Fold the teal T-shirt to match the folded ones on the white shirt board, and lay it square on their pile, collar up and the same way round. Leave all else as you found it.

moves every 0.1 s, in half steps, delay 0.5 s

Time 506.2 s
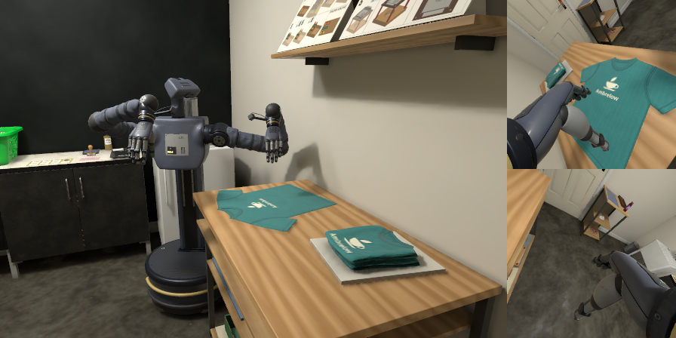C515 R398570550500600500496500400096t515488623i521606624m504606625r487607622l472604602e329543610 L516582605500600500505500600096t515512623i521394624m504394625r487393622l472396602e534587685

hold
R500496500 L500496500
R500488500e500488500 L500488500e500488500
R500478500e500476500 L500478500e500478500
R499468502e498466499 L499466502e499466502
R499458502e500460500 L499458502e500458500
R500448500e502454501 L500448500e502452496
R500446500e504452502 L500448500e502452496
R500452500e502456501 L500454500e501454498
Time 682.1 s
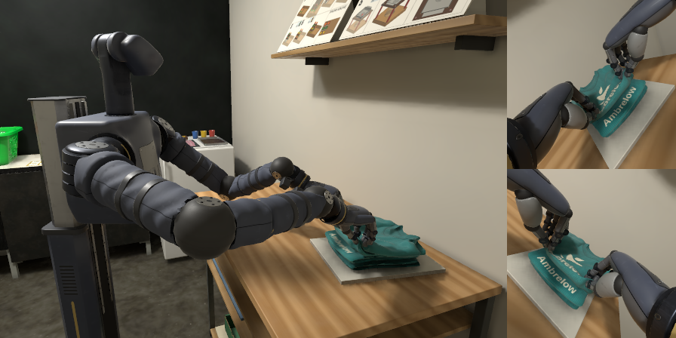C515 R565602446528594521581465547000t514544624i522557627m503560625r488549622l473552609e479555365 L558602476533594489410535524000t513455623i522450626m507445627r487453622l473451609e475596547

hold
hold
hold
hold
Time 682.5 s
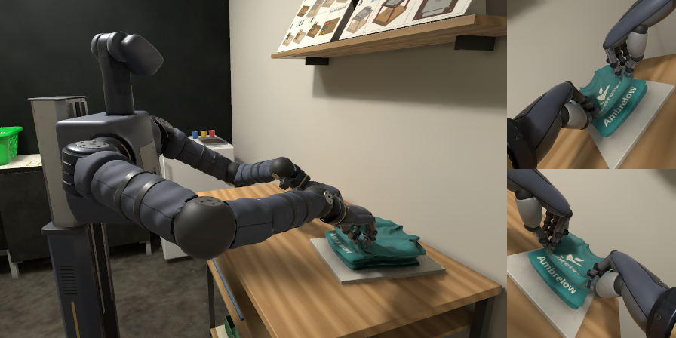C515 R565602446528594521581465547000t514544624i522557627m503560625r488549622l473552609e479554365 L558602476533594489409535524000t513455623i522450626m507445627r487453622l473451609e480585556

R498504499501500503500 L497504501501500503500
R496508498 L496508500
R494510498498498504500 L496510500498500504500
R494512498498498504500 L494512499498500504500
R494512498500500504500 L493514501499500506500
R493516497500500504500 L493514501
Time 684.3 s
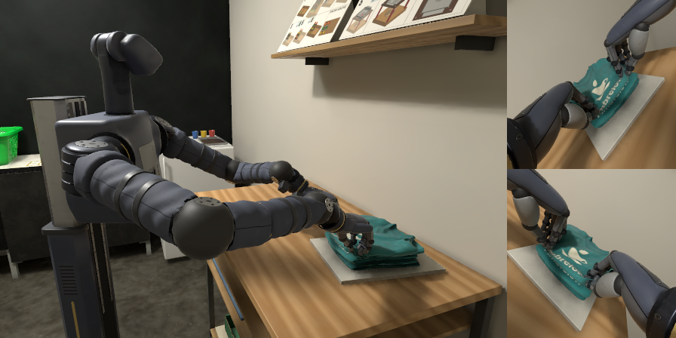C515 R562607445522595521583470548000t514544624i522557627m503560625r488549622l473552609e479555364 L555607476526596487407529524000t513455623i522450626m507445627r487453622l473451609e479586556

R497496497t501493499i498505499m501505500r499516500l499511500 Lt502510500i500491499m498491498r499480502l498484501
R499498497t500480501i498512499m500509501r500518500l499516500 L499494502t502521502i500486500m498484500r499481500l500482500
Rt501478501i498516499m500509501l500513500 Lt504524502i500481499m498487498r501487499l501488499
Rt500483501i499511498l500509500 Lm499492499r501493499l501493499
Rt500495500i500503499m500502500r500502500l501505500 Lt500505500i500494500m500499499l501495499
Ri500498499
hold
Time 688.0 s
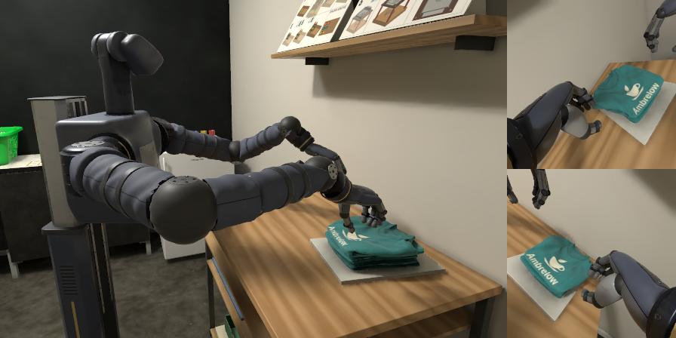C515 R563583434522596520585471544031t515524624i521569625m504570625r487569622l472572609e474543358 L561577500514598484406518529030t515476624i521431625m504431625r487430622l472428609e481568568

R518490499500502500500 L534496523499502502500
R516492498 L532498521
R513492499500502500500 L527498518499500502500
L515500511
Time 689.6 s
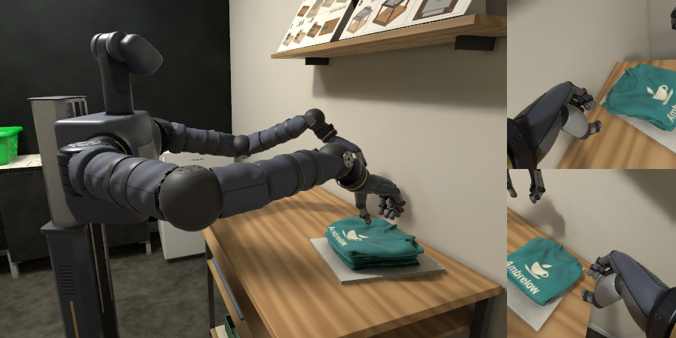C515 R568578426523596518588472537031t515524624i521569625m504570625r487569622l472572609e470541358 L577575504508598482407514535030t515476624i521431625m504431625r487430622l472428609e488562559

L498498499500502500500 B478501425
R498498499 B478502421
R498498499 L498498499 B477502419
B477502419
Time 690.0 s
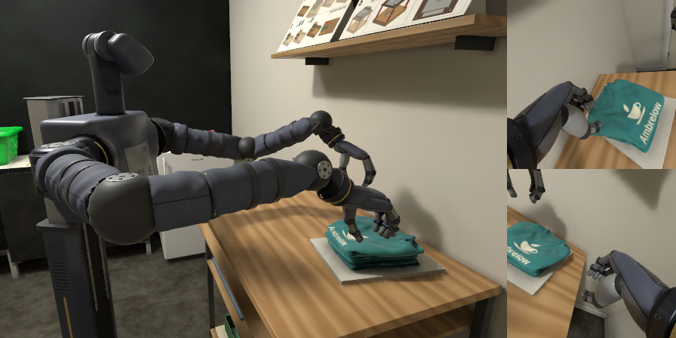C515 R550578396526596514594472521031t515524624i521569625m504570625r487569622l472572609e443541348 L573575471505598481415514551030t515476624i521431625m504431625r487430622l472428609e495562543

B477502420
B478502422
R499500502500502500500 B479502426
B480502431
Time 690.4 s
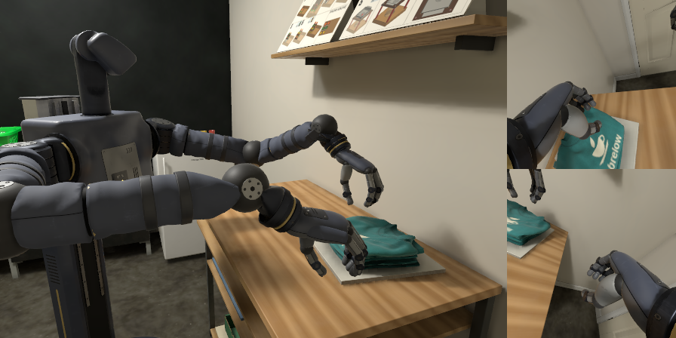C515 R524577367528596508596471501031t515524624i521569625m504570625r487569622l472572609e404541341 L561575436501598480428514568030t515476624i521431625m504431625r487430622l472428609e500562519

L501500503 B482501437
B484501445
R504500502 B487501452
R504500502 B489501460
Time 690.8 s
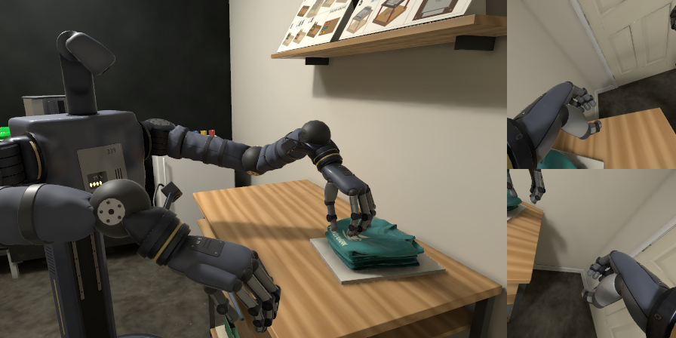C515 R486577341530596501593471479031t515524624i521569625m504570625r487569622l472572609e364541344 L539575399496598481446514583030t515476624i521431625m504431625r487430622l472428609e499562494

R504500502 L502500501 B492501470
R504500502500498500500 L504500502 B495501481
B498501491
L506502502500498500500 B504501497
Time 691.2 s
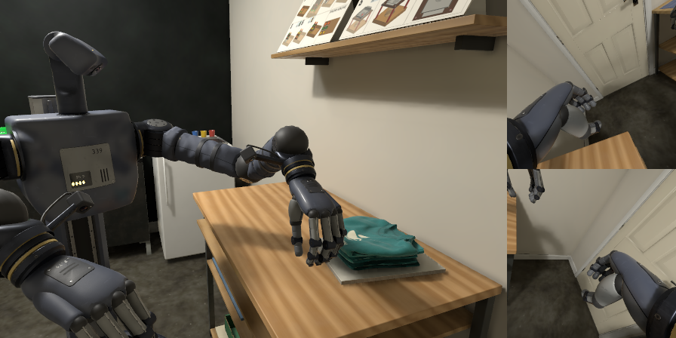C515 R453577328529595496588471461031t515524624i521569625m504570625r487569622l472572609e336541352 L516575375493598482462514591030t515476624i521431625m504431625r487430622l472428609e495562477

R504500502 B513501499
B525500499
B536500497
R503506493 B546500496
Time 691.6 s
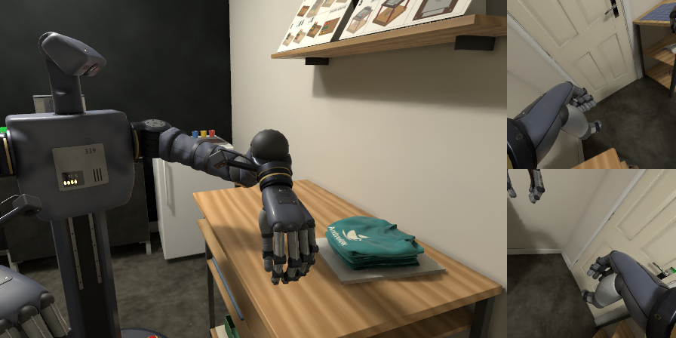C515 R439577324529595494585471455031t515524624i521569625m504570625r487569622l472572609e327541356 L505575367491598482469514594030t515476624i521431625m504431625r487430622l472428609e493562471

B554500497
B560500497
B563500498
B565500498
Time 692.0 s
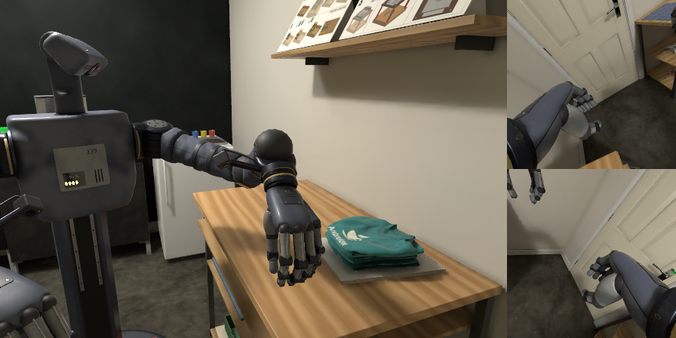C515 R444577319529595493585471456031t515524624i521569625m504570625r487569622l472572609e333541348 L510574362492598482468515594030t515476624i521431625m504431625r487430622l472428609e498562464

B565500499
B562500499
B558500499
B551500498
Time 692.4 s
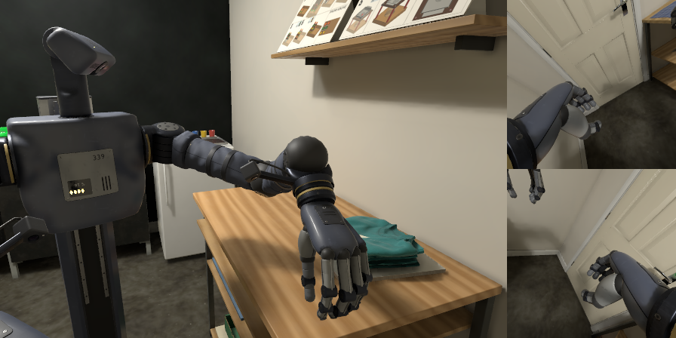C515 R458577299529595494585471455031t515524624i521569625m504570625r487569622l472572609e348541329 L524575342492598482468514594030t515476624i521431625m504431625r487430622l472428609e513562444

B542500499
B532500499
B522500499
B511500499
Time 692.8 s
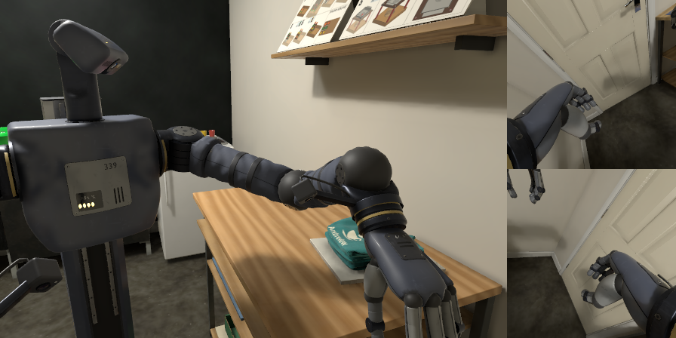C515 R475578277529596494585471455031t515524624i521569625m504570625r487569622l472572609e364541307 L541575320492598482468514594030t515476624i521431625m504431625r487430622l472428609e529562423

B502500504
B499500512
B499500522
R504500502 L505500504 B500500532
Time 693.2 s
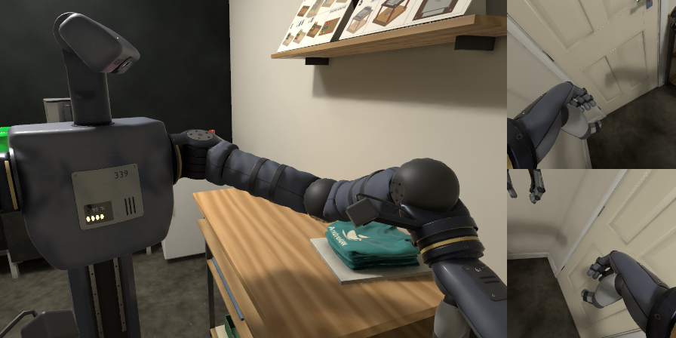C515 R485578264529596494585472455031t515524624i521569625m504570625r487569622l472572609e372541295 L551575306491598482468514594030t515476624i521431625m504431625r487430622l472428609e538562411

R506502501 B500500540
B500500547
B500500553
R499498502 L498498504 B500500560
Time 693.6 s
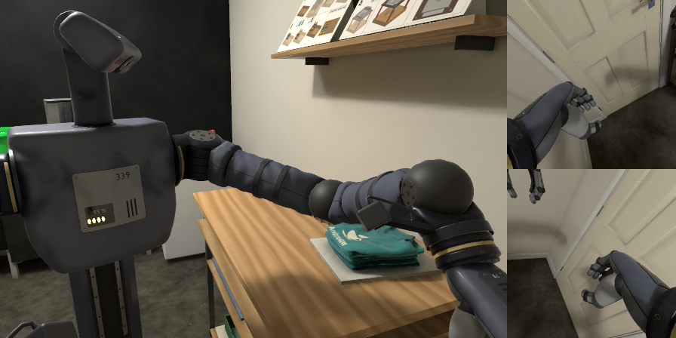C515 R487577264529595494585471457031t515524624i521569625m504570625r487569622l472572609e376541294 L552575308492598482467514593030t515476624i521431625m504431625r487430622l472428609e539562413

R501500503 L501500503 B500500566
B500500571
R501500503 B500500575
L499498502 B499500579
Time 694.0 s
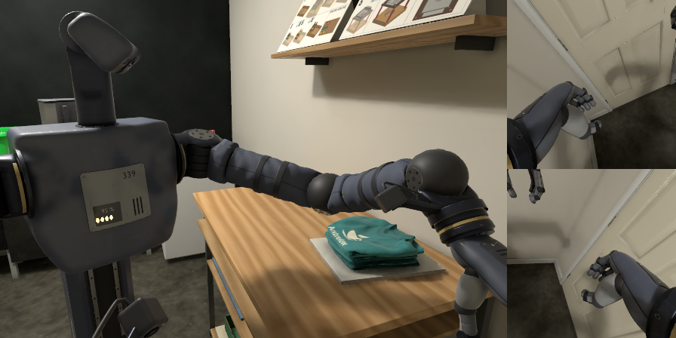C515 R510578277530595498591471469031t515524624i521569625m504570625r487569622l472572609e394541291 L569575330495598481454514588030t515476624i521431625m504431625r487430622l472428609e539562431

R499498502 L499498502 B499500581
B500500583
B500500584
B500500583
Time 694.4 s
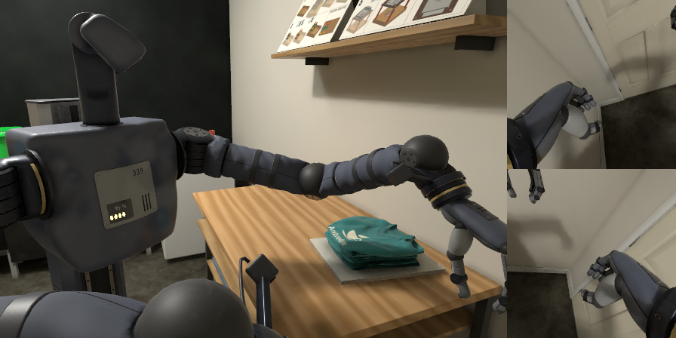C515 R536578297529596504595471486031t515524624i521569625m504570625r487569622l472572609e422541290 L583575360498598481439514578030t515476624i521431625m504431625r487430622l472428609e535562458

B500500581
B500500579
B499500576
B499500571
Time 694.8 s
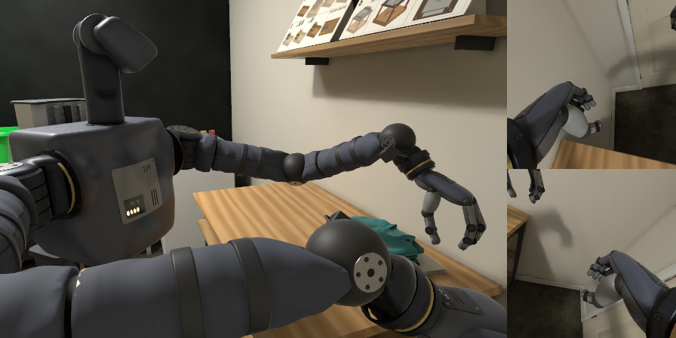C515 R563577332528596511595471509031t515524624i521569625m504570625r487569622l472572609e455541298 L594575404503598481422514561030t515476624i521431625m504431625r487430622l472428609e523562488

B500500566
B500500560
R501500498 B500500553
L499500497 B500500545
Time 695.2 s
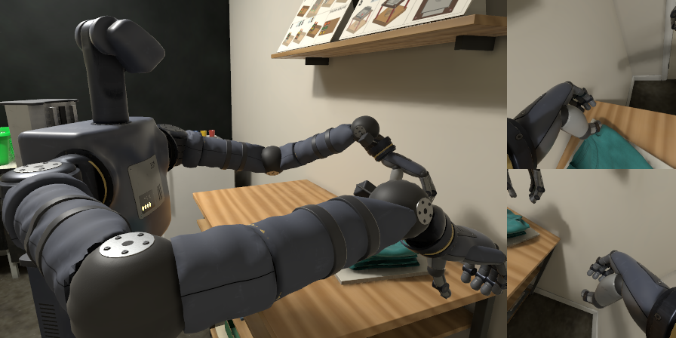C515 R582578376524596518589471534031t515524624i521569625m504570625r487569622l472572609e484541312 L593575454508598482409514538030t515476624i521431625m504431625r487430622l472428609e506562512

R499500497 B500500537
Re500492500 L500500496 B499500529
R500500496 B500500520
B500500511
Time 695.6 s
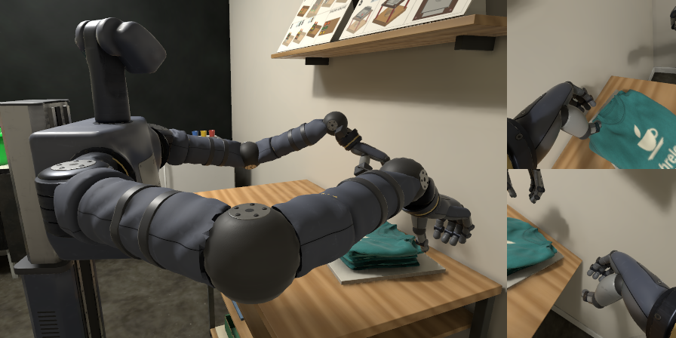C515 R588578405521596521583471549031t515524624i521569625m504570625r487569622l472572609e503541327 L586575483511598483404514523030t515476624i521431625m504431625r487430622l472428609e488562528

R500498496 L502500496
hold
L501498498
hold
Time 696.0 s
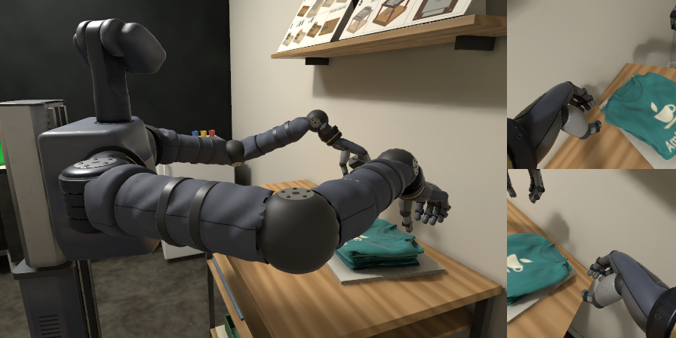C515 R589578423518596523577472557031t515524624i521569625m504570625r487569622l472572609e511540336 L579575501512598484402514512030t515476624i521431625m504431625r487430622l472428609e478562535

hold
hold
R499500502502500501500
R494498508508502506500
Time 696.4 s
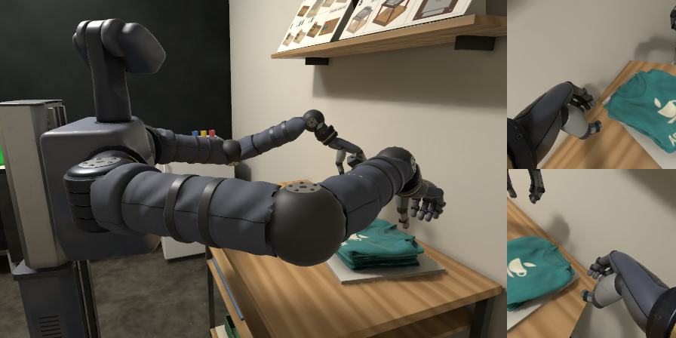C515 R589577425518595524576471558031t515524624i521569625m504570625r487569622l472572609e512540336 L578575502513598485402514511030t515476624i521431625m504431625r487430622l472428609e478562535

R489494521518504510500
R483490534526506516500
R477486542535506524500e503508503 Le500500500
R471480551546508531500e504508506
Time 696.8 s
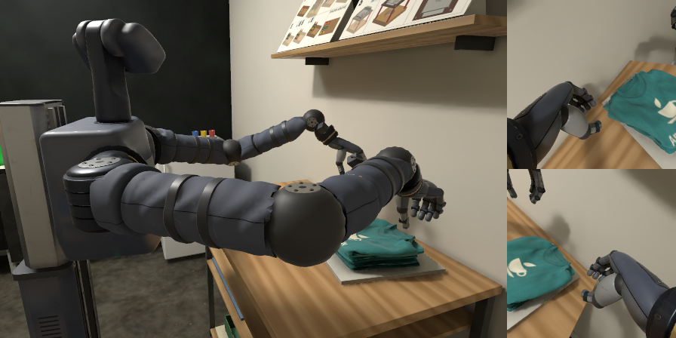C515 R589577425517595525577471557031t515524624i521569625m504570625r487569622l472572609e512540336 L578575502513598485402514511030t515476624i521431625m504431625r487430622l472428609e478562535

R469470556553512538500e503514503
R467460560561514546500e501520503
R468452558566514553500e502524505
R472440555573516562500e502522505
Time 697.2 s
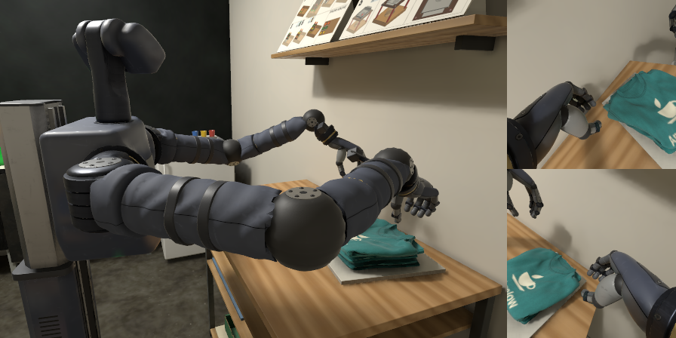C515 R585575432508591541582471549031t515524624i521569625m504570625r487569622l472572609e512542337 L578575502513598485402514511030t515476624i521431625m504431625r487430622l472428609e478562535

R477432549578516571500e500526504
R486426537581516579500
R496420524584516587500
R507424509588516595500
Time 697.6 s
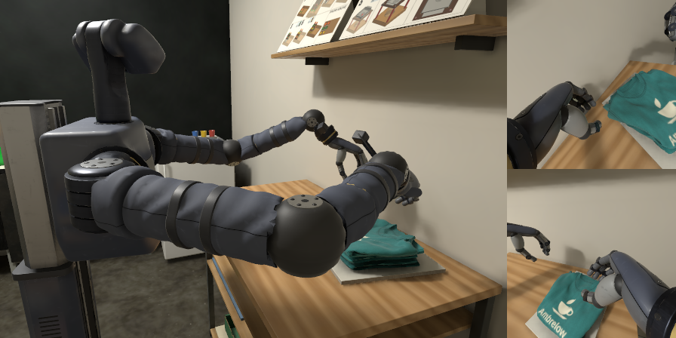C515 R577564447485558580595487527031t515524624i521569625m504570625r487569622l472572609e513546338 L578575502513598485402514511030t515476624i521431625m504431625r487430622l472428609e478562535

R520430494592514601500
R534442478594512604500
R546462465595510609500
R551484457596508611500
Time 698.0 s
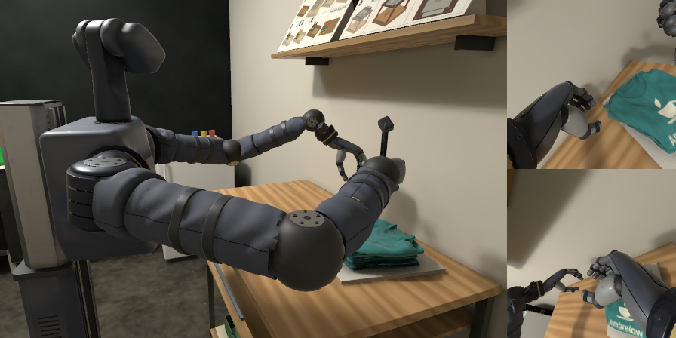C515 R574548455480499598595526520031t515524624i521569625m504570625r487569622l472572609e513551339 L578575502513598485402514511030t515476624i521431625m504431625r487430622l472428609e478562535

R554508451596506611500
R555530450596506611500
R549550452596508611500e494534508
R542564457596510609500e496526509
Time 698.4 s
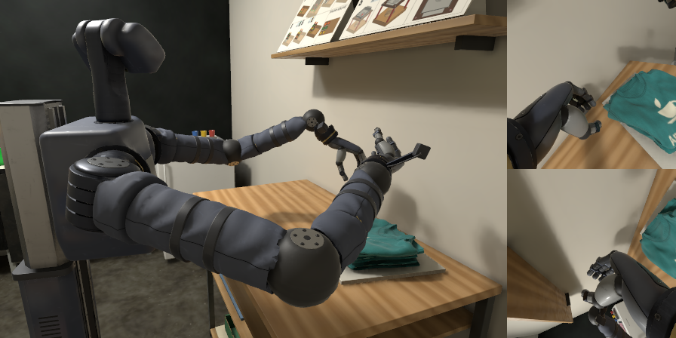C515 R582533450518434573559566546031t515524624i521569625m504570625r487569622l472572609e512558340 L578575502513598485402514511030t515476624i521431625m504431625r487430622l472428609e478562535

R535572465594514606500e498524514
R527576473589520602500e501518518
R516574483583524599500e506510522
R505568493575524594500e509502526
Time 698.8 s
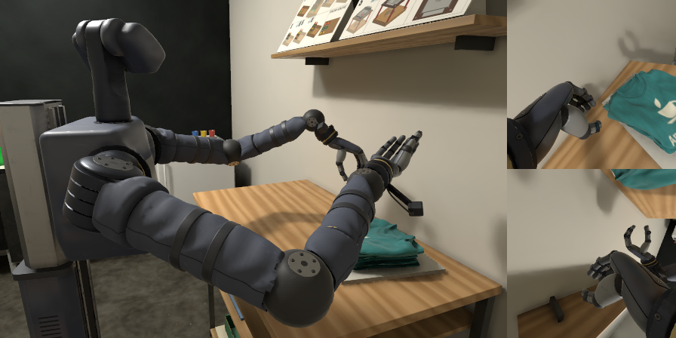C515 R596539437579442520511545588031t515524624i521569625m504570625r487570622l472572609e511566342 L578575502513598485402514511030t515476624i521431625m504431625r487430622l472428609e478562535

R491560505566526585500e510496526
R480554511557526579500e510494526
R469548515549524573500e509494524
R463540519541522566500e508494521
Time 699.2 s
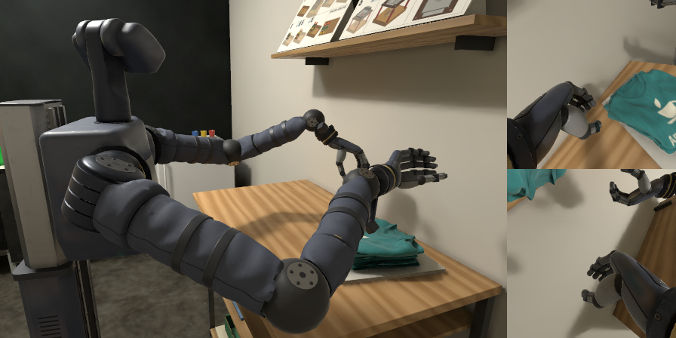C515 R603559430597522489516480597031t515524624i521569625m504570625r487570622l472572609e511570346 L578575502513598485402514511030t515476624i521431625m504431625r487430622l472428609e478562535

R463532521534520558500e509492519
R463524519528518551500e507494518
R467518516521516542500e504496515
R470514513516512533500e504496511
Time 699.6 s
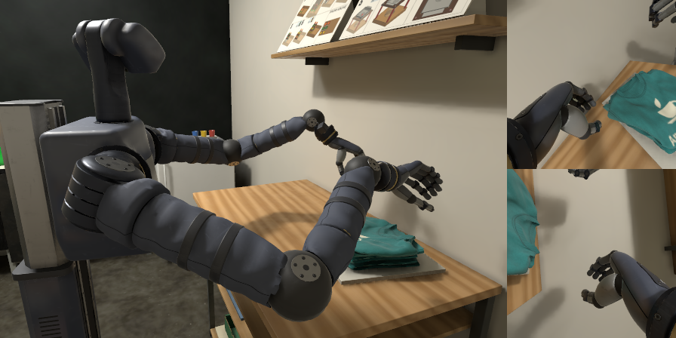C515 R598572432571570492546463581031t515524624i521569625m504570625r487570622l472572609e513569351 L578575502513598485402514511030t515476624i521431625m504431625r487430622l472428609e478562535

R478508510511508524500e503496508
R486504507506504516500
hold
hold
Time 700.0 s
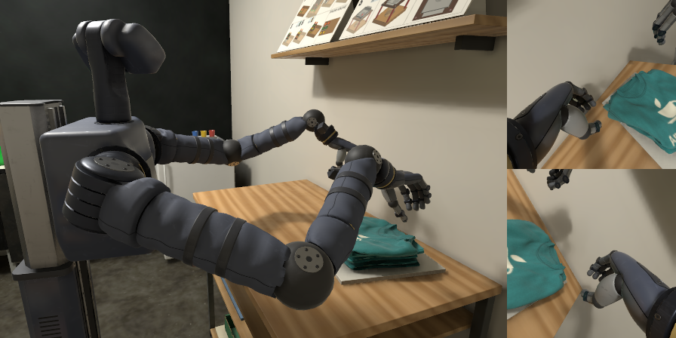C515 R589579436539592502569469565031t515524624i521569625m504570625r487570622l472572609e515568355 L578575502513598485402514511030t515476624i521431625m504431625r487430622l472428609e478562535

R500500500500500500500t500499500i500502500m500501500r500502500l500501500 L501500498t500501500i500499500m500499500r500499500l500499500
R504502502t500497500i500503500m500503500r500503500l500503500 L505504493503500499500t500503500i500497500m500497500r500497500l500497500
R508506506 L511510490
R514510508 L514514487503502497500
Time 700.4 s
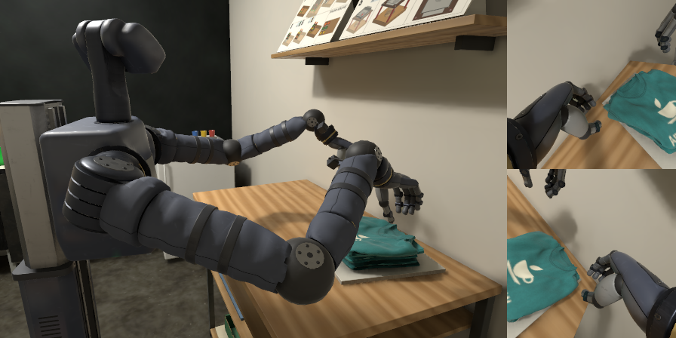C515 R586580438527596506575475561031t515524624i521569625m504570625r487570622l472572609e515568356 L578575502513598485402514511030t515476624i521431625m504431625r487430622l472428609e478562535

R518512510 L518514484506502496500
R519512512 L520516480506502496500
R519512512 L522518479506502496500
R520512513 L523522477506502496500
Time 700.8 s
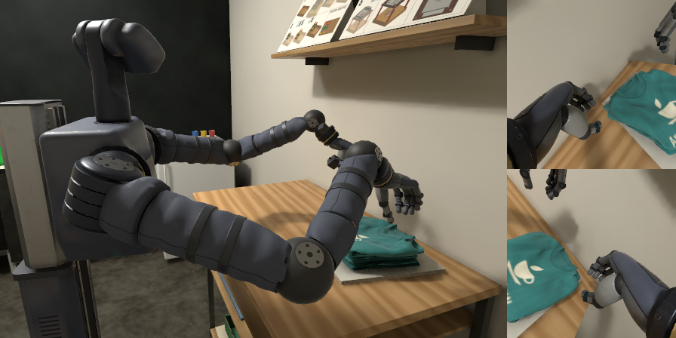C515 R586581439527596506575475561035t515522624i521571625m504572625r487572622l472574610e515568357 L579576501513598486402515511035t515478624i521428625m504428625r487428622l472426609e479562534

R522514514 L525522478507502494500
R524514515499502502500 L526522474507502494500
R523516517 L528522475509502495500
R523516517500500500500 L526524474508502497500
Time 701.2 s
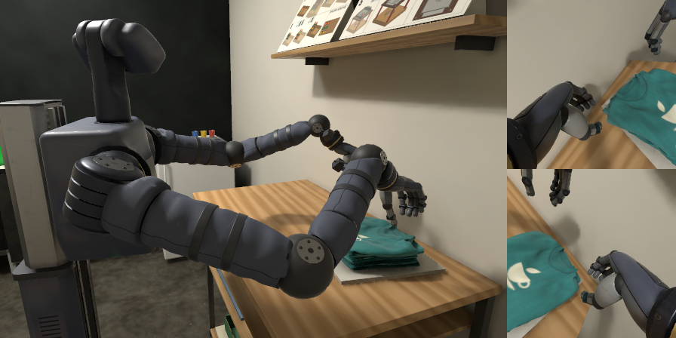C515 R590583441527596506575475561036t515521624i521572625m504573625r487572622l472575610e516568361 L584580497515598490402517514036t515479624i521428625m504428625r487427622l472425609e481563530

R524516515 L526522474509502495500
R524514515 L526522474507502494500
R522514514 L526522476507502494500
R522514514500500500500 L525522478506502496500
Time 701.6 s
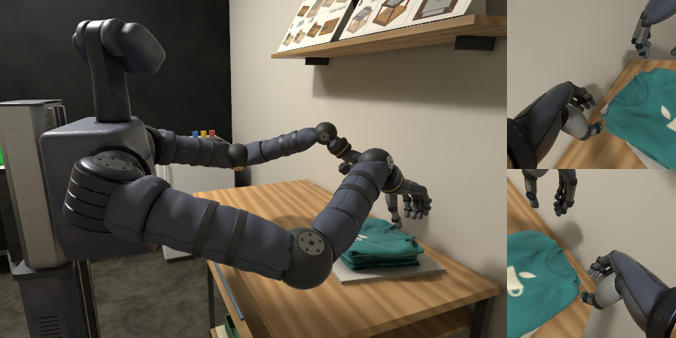C515 R595586445526596506576476560036t515521624i521572625m504573625r487572622l472575610e517567366 L589584493518598495403519516036t515479624i521428625m504428625r487427622l472425609e485564525

R520514513 L522518479506502496500
R519512512 L521516481506502496500
R515510511 L519516482506500496500
R514508508 L515514485506500496500
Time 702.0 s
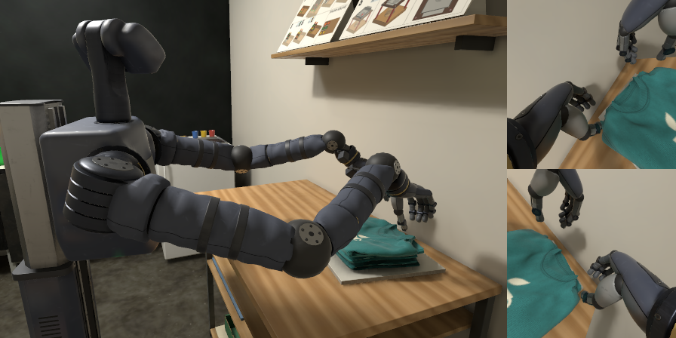C515 R601590448526597506576476561036t515521624i521572625m504573625r487572622l472575610e518567372 L595589487522598500404521519036t515479624i521428625m504428625r487427622l472425609e488564518

R512508507 L512510488
R507504505 L508506492
L503502497501500498500
hold
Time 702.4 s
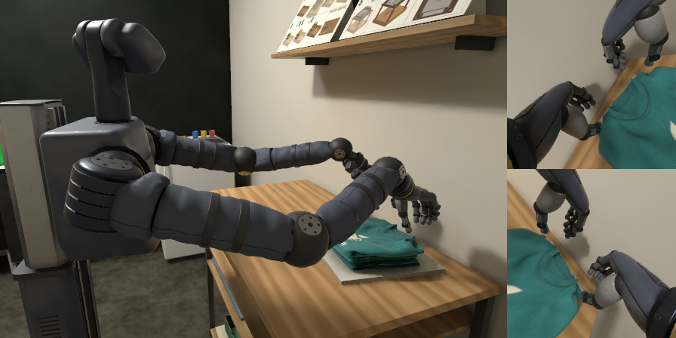C515 R605593450525597506576477561036t515521624i521572625m504573625r487572622l472575610e518565378 L600593483524597504405522521036t515479624i521428625m504428625r487427622l472425609e491564512

hold
R500500500
hold
R500502500 L500502500
